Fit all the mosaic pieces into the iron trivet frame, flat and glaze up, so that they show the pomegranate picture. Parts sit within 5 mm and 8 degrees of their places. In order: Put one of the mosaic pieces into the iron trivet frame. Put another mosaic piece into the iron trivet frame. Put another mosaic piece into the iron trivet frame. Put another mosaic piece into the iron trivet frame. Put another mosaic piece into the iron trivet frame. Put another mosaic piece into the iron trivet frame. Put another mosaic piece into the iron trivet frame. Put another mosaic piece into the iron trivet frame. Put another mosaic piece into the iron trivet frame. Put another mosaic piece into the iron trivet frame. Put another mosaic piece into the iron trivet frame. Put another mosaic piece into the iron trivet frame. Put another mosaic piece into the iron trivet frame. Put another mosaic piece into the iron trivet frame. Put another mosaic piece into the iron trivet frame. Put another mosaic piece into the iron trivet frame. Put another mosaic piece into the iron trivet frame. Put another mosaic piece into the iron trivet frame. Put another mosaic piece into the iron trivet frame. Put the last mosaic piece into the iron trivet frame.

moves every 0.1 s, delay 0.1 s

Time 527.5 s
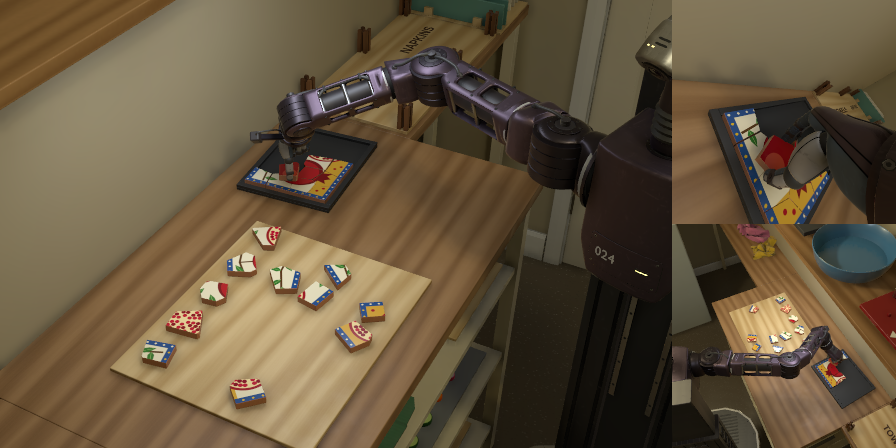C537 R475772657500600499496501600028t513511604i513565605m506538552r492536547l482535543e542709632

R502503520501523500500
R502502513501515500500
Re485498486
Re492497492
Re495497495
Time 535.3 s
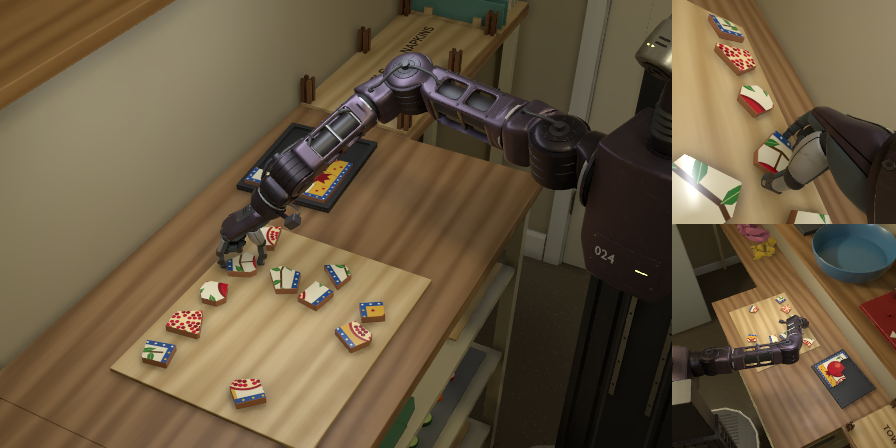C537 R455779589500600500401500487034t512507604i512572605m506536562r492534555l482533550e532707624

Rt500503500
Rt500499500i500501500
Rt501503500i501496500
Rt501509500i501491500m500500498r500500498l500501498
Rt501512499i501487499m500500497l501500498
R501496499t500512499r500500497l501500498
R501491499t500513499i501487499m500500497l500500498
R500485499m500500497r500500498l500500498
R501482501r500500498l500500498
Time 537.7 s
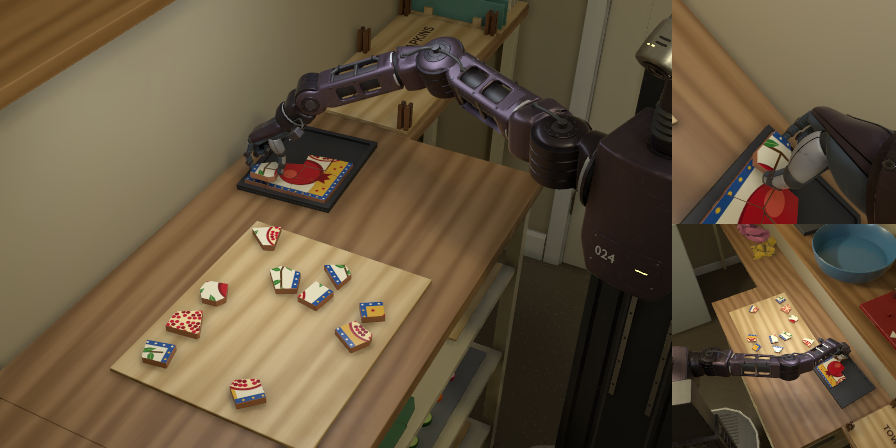C537 R463773659500600499405500531032t512509605i513569606m506538553r491535548l482535543e547705635

R504502530501506500500
R503501516
R501500505501501500500
hold
R501499497
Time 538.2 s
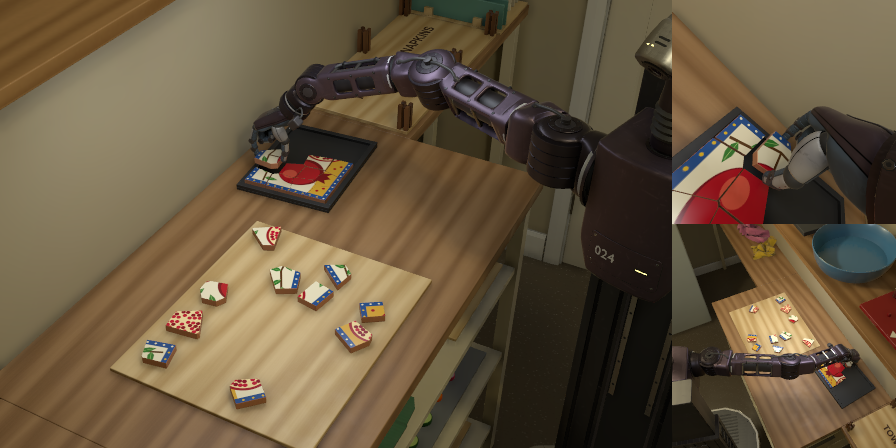C537 R464774670500600500407500538032t512509605i513569606m506538553r491535548l482535543e544710633

hold
hold
hold
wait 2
R501498496
hold
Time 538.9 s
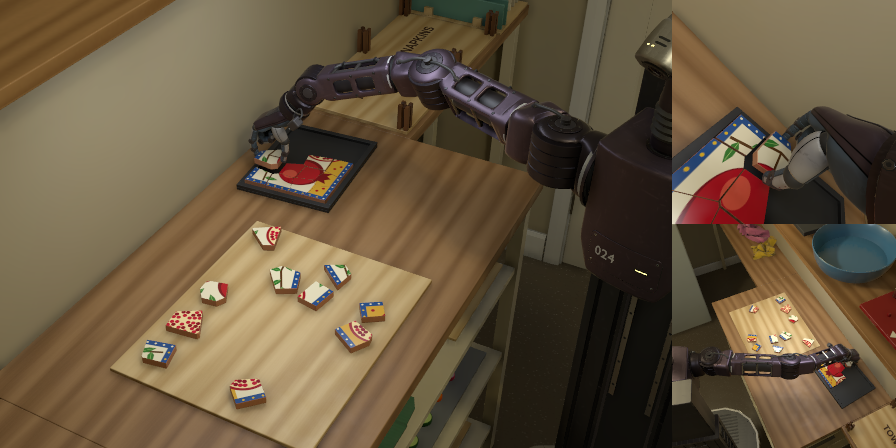C537 R464774670500600500408500538032t512509605i513569606m506538553r491535548l482535543e544710633

hold
hold
R502502498500501500500
R503505498
R502506498500501500500
R502504498
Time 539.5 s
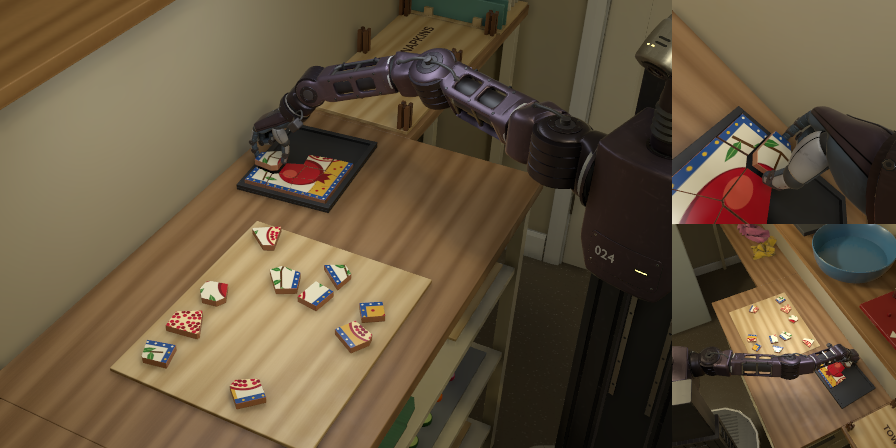C537 R465775670500600500408500539032t512509605i513569606m506538553r491535548l482535543e544710633

R501501496t502513499r500501499
R502500495
hold
R502499496
hold
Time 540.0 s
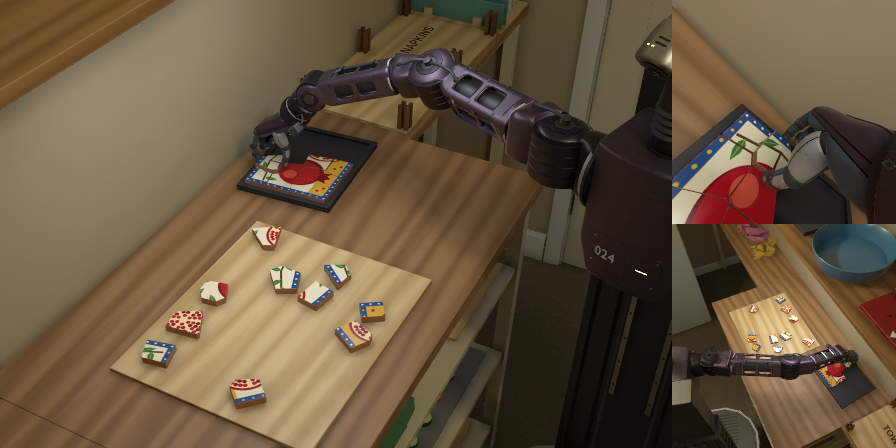C537 R465776669500600500408500539032t513509605i513569606m506538553r491536547l482535543e544710634

hold
R501500498
hold
R501499498
hold
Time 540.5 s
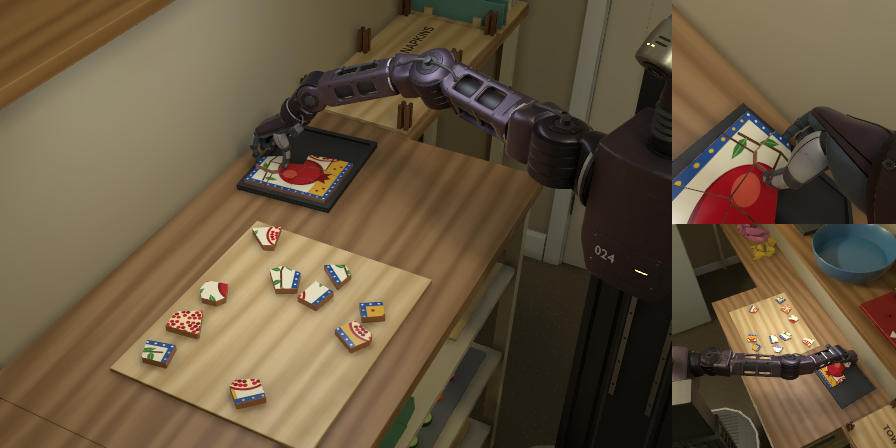C537 R465777669500600500408500539032t514509605i513569606m506538553r491536547l482535543e544710634

hold
Rt500507500i500494500
Rt499500500i500499500
Rt500498500i500502500
Rt500496500i500504500
hold
Rm500499503r500499502l500500501
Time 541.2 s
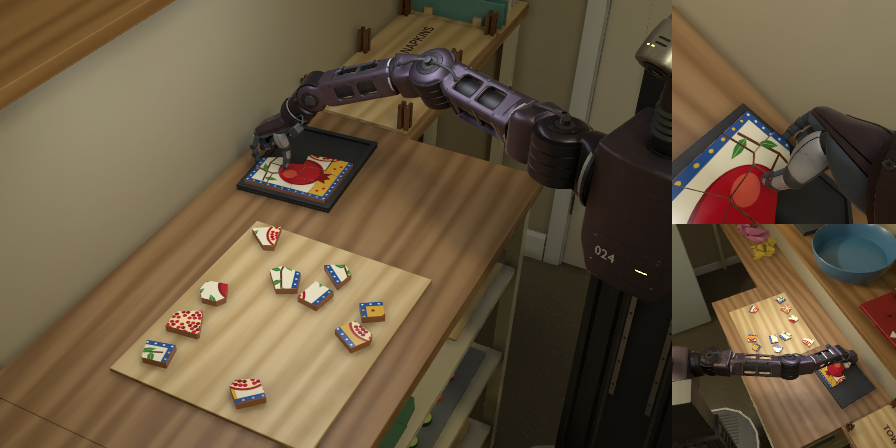C537 R465776669500600500408500539036t513506605i513572606m506538553r491536547l482535543e544710634

R501498498m500499506r500499503l501498503
R501495498m500499506r500497504l500498504
R501491498t499500500m500500505r500499505l500499502
R501487498m500500504l500500501
R500486492500497500500r500501503l500500501
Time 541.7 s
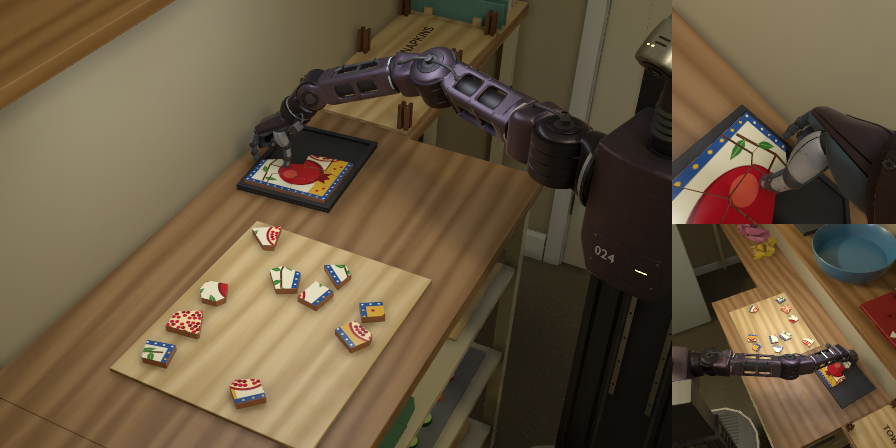C537 R465775669500600500408500539038t513504605i513573606m506536559r492533551l482533546e545709634

R498487482501493500500r500500502
R495490468503486499500r500500502l500500501
R492493454504478499500l501500501
R489495442505472499500l501500501
R488497434505469499500l500500501
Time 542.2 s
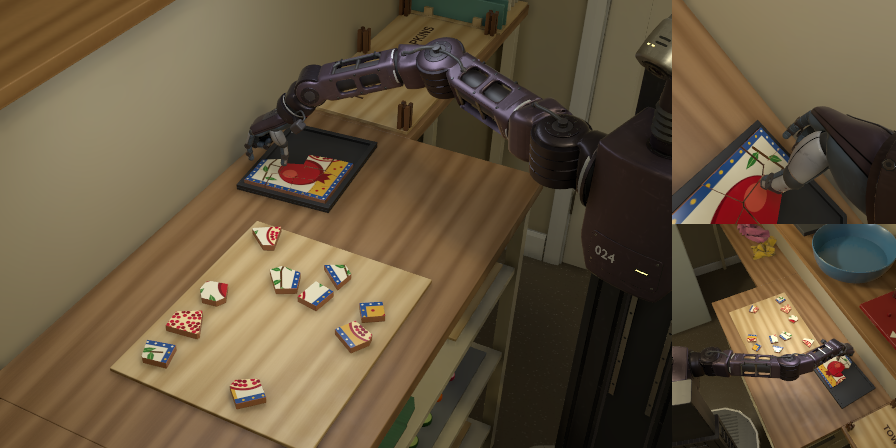C537 R462770656500600504402500519038t512504605i513573606m506536562r492534555l482533548e547705636

R487499430506467500500l500500502
R487500429506466501500
R487499430505466502500
R488499430505467502500
R488499430505467502500
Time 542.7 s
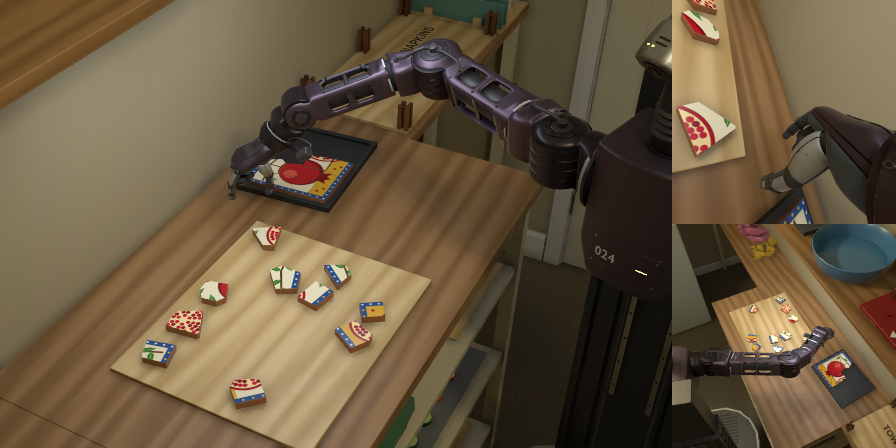C537 R456769624495599513407500464038t512504605i513573606m506536562r492534555l482533550e542706632

R487499430505467503500
R487500430504466504500
R488502431504466504500
R489504434504468504500
R490507437503469505500
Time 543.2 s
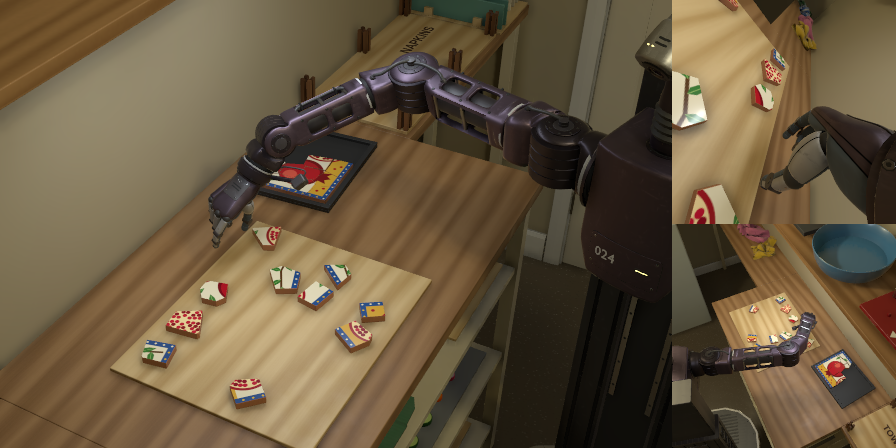C537 R450770594483597514435500424038t512504605i513573606m506536562r492534555l482533550e532708624

R491508446502474505500
R493508459501480504500
R496506475501487502500
R499503488
hold
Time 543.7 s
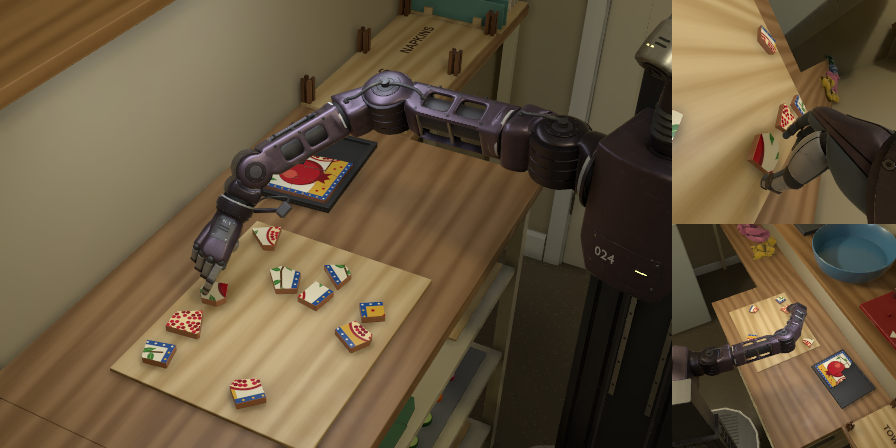C537 R445774570472596509471500404038t512504605i513573606m506536562r492534555l482533550e521710611

hold
hold
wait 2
R501499501
R501499502
hold
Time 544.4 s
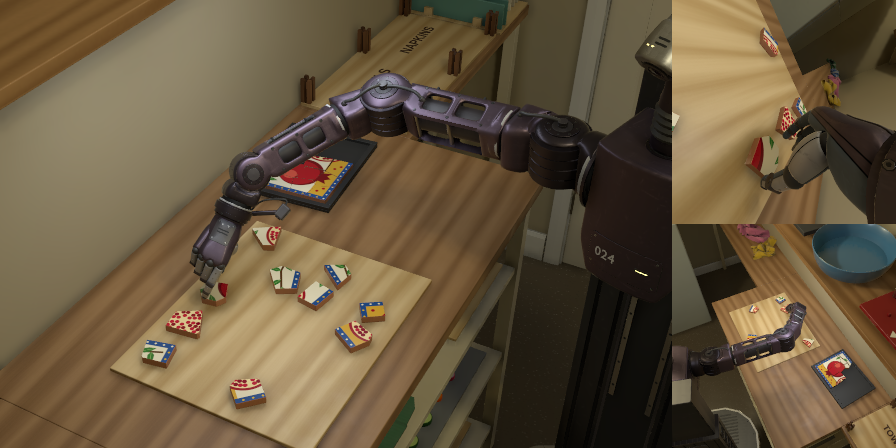C537 R445774570472596509471500404038t512504605i513573606m506536562r492534555l482533550e521710611

hold
hold
R502505498
R502510498500499501500
R502512498
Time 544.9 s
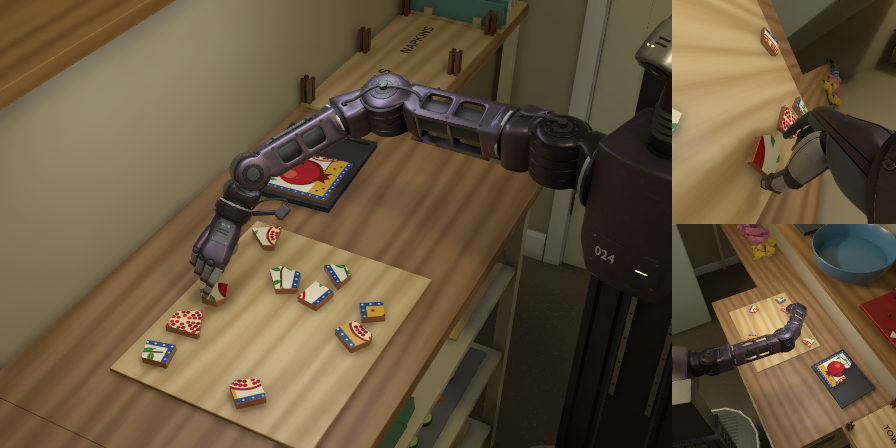C537 R445775570472596509471500404038t512504605i513573606m506536562r492534555l482533550e521710611

R501510499
R501507499
Rt500503500i500498500
R501501499
Rt500503500
